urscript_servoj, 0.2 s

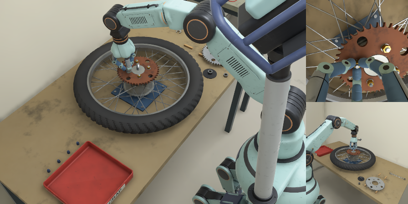R joints -10 39 64 -6 71 158, 582 88 144, -5 -8 -100, -83 -55 9, 8, tips 0 -12 146, 10 6 146, -11 6 147. Torso joints 194. Base. Camera -168 777 1083, 44 -49 -75, -76 -66 -1
servoj([-0.1760, 0.6787, 1.1103, -0.1037, 1.2383, 2.7628])
rq_move(241)
set_thumb([0.000, -0.012, 0.146])
set_index([0.010, 0.006, 0.146])
set_middle([-0.011, 0.006, 0.147])
set_torso([0.194])
set_base([0.000, 0.000, 0.0000])

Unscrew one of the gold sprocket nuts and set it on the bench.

servoj([-0.1781, 0.6862, 1.1022, -0.1097, 1.2463, 2.6440])
rq_move(255)
set_thumb([0.000, -0.002, 0.141])
set_index([-0.003, -0.002, 0.138])
set_middle([0.004, -0.002, 0.137])
set_base([0.000, 0.000, 0.0002])
